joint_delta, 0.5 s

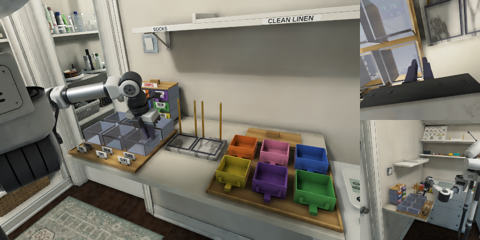R joints -71 88 84 133 101 89 119, 649 30 77, 26 0 -97, 0 -100 0, 14. Torso joints 654. Base. Camera 89 -408 456, 80 43 -42, 45 -89 -8

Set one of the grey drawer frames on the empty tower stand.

R498490525502524488498500 B500500500
